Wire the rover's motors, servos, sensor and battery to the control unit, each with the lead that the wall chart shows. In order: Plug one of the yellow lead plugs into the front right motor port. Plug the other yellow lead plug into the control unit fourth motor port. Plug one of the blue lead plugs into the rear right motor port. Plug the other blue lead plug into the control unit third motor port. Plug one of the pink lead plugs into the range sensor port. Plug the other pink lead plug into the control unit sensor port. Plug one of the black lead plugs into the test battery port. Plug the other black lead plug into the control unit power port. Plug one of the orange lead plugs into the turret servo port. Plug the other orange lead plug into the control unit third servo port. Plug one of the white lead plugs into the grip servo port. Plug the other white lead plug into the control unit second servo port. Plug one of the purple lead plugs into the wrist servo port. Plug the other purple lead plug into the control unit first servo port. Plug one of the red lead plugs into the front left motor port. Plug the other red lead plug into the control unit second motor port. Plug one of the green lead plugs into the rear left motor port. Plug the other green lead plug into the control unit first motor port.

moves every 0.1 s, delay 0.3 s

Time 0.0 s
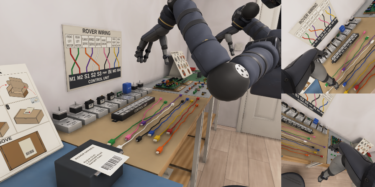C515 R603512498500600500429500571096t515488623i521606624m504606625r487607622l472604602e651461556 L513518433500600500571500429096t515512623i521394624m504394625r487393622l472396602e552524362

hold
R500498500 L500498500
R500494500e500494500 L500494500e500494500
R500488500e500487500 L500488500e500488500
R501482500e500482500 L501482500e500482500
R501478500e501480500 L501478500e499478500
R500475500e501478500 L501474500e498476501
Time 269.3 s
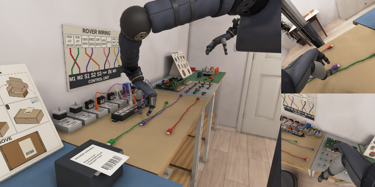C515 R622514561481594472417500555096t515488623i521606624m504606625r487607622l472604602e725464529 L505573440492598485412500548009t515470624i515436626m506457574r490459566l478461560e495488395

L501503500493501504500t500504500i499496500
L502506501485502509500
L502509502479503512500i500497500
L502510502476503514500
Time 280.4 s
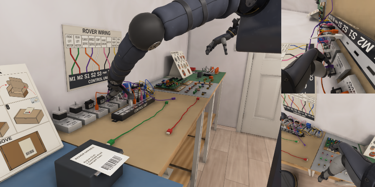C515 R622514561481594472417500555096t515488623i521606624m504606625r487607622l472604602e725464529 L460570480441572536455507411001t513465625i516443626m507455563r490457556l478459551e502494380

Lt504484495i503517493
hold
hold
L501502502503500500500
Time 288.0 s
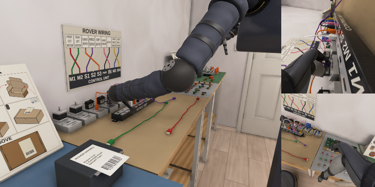C515 R623514561481594472417500555096t515488623i521606624m504606625r487607622l472604602e725464529 L461577480442565549462532413000t502452619i517439627m507455563r490457556l478459550e525524380

L495505495
L495506495500499499500
L495508495502498498500t520478489i507540478
L495510494502498498500
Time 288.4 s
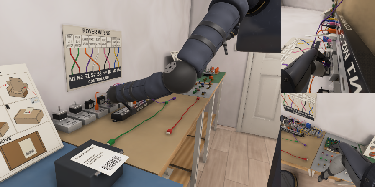C515 R623514561481594472417500555096t515488623i521606624m504606625r487607622l472604602e725464529 L461577480443564551462534414000t503452619i517439627m507455563r490457556l478459550e526525381

L494512494502498499500
L494512494501498499500
Lt516478489i507541478
hold
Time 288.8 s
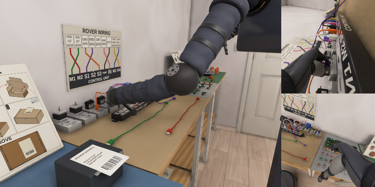C515 R623514561481594472417499555096t515488623i521606624m504606625r487607622l472604602e725464529 L461577480443562554463539416000t502451619i517438627m507455563r490457556l478459550e529528383

hold
hold
L495507496497500500500t516483492i506538480
L495504497495500501500t516487495i505534484
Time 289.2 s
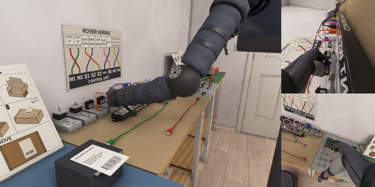C515 R623514561481594472417499555096t515488623i521606624m504606625r487607622l472604602e725464529 L461578480443562554464540416000t501449617i517438627m506455562r490457556l478459550e529528383

L495502497494501501500t516490497i504530487
L495500498494502502500t515492499i503527489
L496497499493502502500t514493499i503526490
L497495499493502503500t513493499i502524491
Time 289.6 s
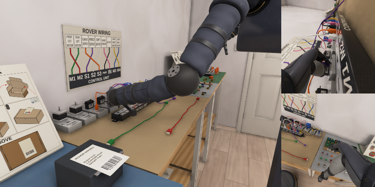C515 R623514561481594472417500555096t515488623i521606624m504606625r487607622l472604602e725464529 L461578480443563552463537415000t501450618i517438627m506455562r490457556l478459550e528527382

L498493500494502503500t512493499i501522492
L499493501495502502500i502521493
L500493502495502502500t509488496i503518494
L501492502495502502500i503516494
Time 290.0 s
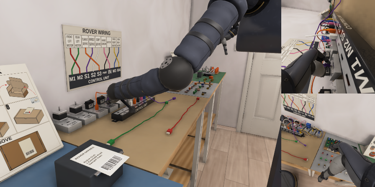C515 R622514561481594472416500555096t515488623i521606624m504606625r487607622l472604602e725464529 L460576480442566548459527413000t505459622i516440627m507455562r490457556l478459550e522521379

L502492501496502502500t508486495
L501492500i502514495
L500492501499500501500
L500493500t507486496
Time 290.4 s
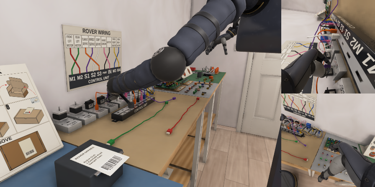C515 R622514561481594472416500555096t515488623i521606624m504606625r487607622l472604602e725464529 L460573480441567545456520412000t505461623i517442626m507455562r490457556l478459550e516514377

L501496501499500500500
Li501513496
L500499500
hold
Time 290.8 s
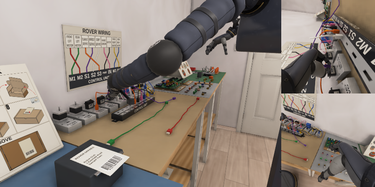C515 R622514561481594472417500555096t515488623i521606624m504606625r487607622l472604602e725464529 L460570480441567544456518412000t505461622i517442626m507455562r490457556l478459550e514511376

hold
hold
L500489501e492487497
L500475501e485474493
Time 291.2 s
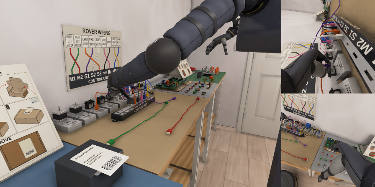C515 R622514561481594472417500555096t515488623i521606624m504606625r487607622l472604602e725464529 L460570480441568544456518412000t504460622i518442627m507455562r490457556l478459550e514510376

L499461500e481461489
L501453499500501500500e479451489
L504443498498504499500
L508439495494507496500
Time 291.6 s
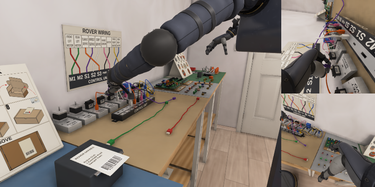C515 R622514561481594472417500555096t515488623i521606624m504606625r487607622l472604602e725464529 L460563481441568544456518412000t504460622i518442627m507455562r490457556l478459550e510505374

L515449490487514492500
L521464484481520488500
L524480482477523487500
L524490482477523487500
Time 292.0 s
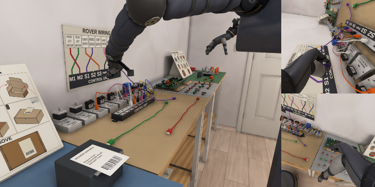C515 R622514561481594472417500555096t515488623i521606624m504606625r487607622l472604602e725464529 L464538478449575543447512416000t504460622i518442627m507455562r490457556l478459550e501474370

L524495482476523487500
L525497482475523488500
L527498483475522489500
L529499484475522489500
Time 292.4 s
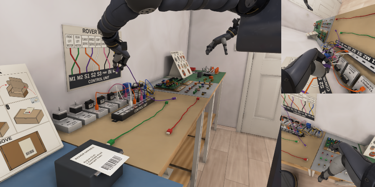C515 R622514561481594472417500555096t515488623i521606624m504606625r487607622l472604602e725464529 L474532471473591530426501433000t504460622i518442627m507455562r490457556l478459550e500473371

L529500484474523490500
L529503484473523491500
L529508485473523492500e495512536
L531515485473522494500e495505533
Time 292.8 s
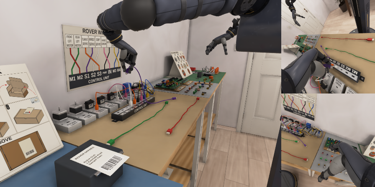C515 R622514561481594472417500555096t515488623i521606624m504606625r487607622l472604602e725464529 L488532461495600496407494465000t504460622i518442627m507455562r490457556l478459550e496485386

L532524484473522496500e496503532
L533534483473522498500e498505534
L532545483473522500500e500508538
L531554483474521503500e503511543
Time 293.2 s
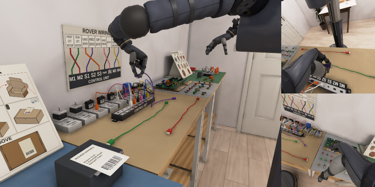C515 R622514561481594472417500555096t515488623i521606624m504606625r487607622l472604602e725464529 L499536453497593464400494494000t504460622i518442627m507455562r490457556l478459550e495487396

L529559484477520504500e508515548
L526559485480518504500e513516552
L520555488485513503500e516515549
L513548491491509502500e518518539
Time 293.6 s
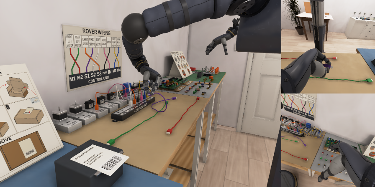C515 R622514561481594472417500555096t515488623i521606624m504606625r487607622l472604602e725464529 L512558444476570433405497531000t504460622i518442627m507455562r490457556l478459550e496492418

L506537495496505501500e516518523
L502527498e512515511
L500515499e505507504
L500505500e501503501
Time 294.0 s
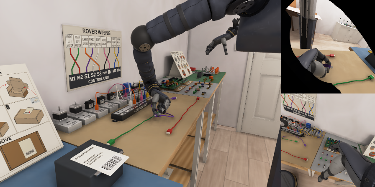C515 R622514561481594472417500555096t515488623i521606624m504606625r487607622l472604602e725464529 L518577440464557427410500545000t504460622i518442627m507455562r490457556l478459550e501498432

L500503499
hold
L499500500500500500500
hold
